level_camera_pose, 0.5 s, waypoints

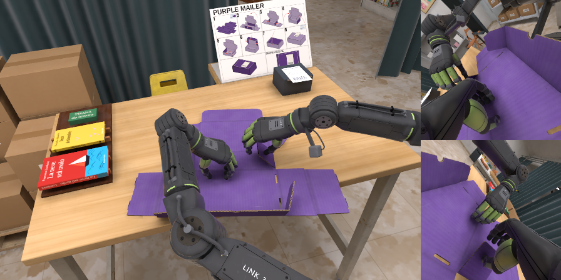R 102 605 660, -22 93 30, -97 -24 2, 34, tips 14 22 124, 21 71 125, 4 70 125, -13 71 122, -27 73 109. L -16 643 605, 1 99 11, -100 1 -2, 33, tips 14 -22 124, 21 -70 125, 4 -70 125, -12 -71 122, -27 -73 110. Base. Camera 1461, -4 64 76, 100 6 0
R526651415478593530403476502034t500500500i500500500m500500500r500500500l500500500 L496661401501599511400501498033t500500500i500500500m500500500r500500500l500500500 B500500500

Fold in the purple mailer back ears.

R519658415465589531407464498031t501503500i500499500r501500500 L496663401500599511400501498023t501493499i500503500m500501500
